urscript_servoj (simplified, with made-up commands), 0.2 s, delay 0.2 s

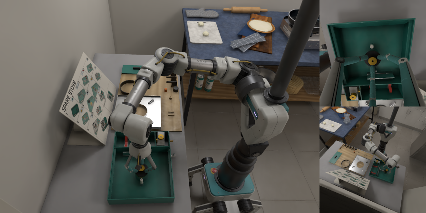R joints 111 6 -98 72 -76 87 -79, 571 127 90, 0 0 -100, 81 -59 0, 34, tips 0 -24 199, 20 12 200, -20 11 200. Torso joints 228. Base. Camera 563 550 963, -9 -66 -75, -100 9 4
servoj([1.9455, 0.1010, -1.7151, 1.2508, -1.3316, 1.5200, -1.3814])
rq_move(206)
set_thumb([0.000, -0.024, 0.199])
set_index([0.020, 0.012, 0.200])
set_middle([-0.020, 0.011, 0.200])
set_torso([0.228])
set_base([0.000, 0.000, 0.0000])

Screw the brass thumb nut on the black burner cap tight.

servoj([1.9117, 0.1005, -1.6574, 1.2455, -1.3821, 1.5613, -2.5145])
rq_move(215)
set_thumb([0.000, -0.021, 0.199])
set_index([0.017, 0.010, 0.200])
set_middle([-0.016, 0.009, 0.200])
set_torso([0.227])
